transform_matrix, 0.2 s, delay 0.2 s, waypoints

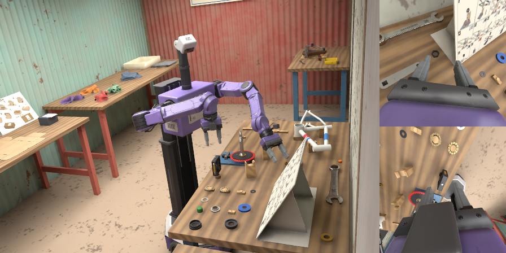R 469 -282 221, 0 0 -100, -61 -80 0, 51. L 726 -91 109, 71 -30 -64, -38 -92 0, 59. Base. Camera 1557 -1488 933, -67 65 -35, 73 68 -13
right matrix: 0.796 -0.605 0.002 0.469 -0.605 -0.796 0.002 -0.282 0.000 -0.003 -1.000 0.221; gripper: 0.051
left matrix: 0.590 -0.384 0.711 0.726 -0.243 -0.923 -0.297 -0.091 0.770 0.002 -0.638 0.109; gripper: 0.059
base: 0.000 0.000 0.000

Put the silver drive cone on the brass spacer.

right matrix: 0.796 -0.605 0.003 0.469 -0.605 -0.796 0.002 -0.282 0.001 -0.004 -1.000 0.221
left matrix: 0.591 -0.375 0.714 0.726 -0.239 -0.927 -0.289 -0.092 0.771 0.000 -0.637 0.110
base: 0.019 -0.002 -0.242
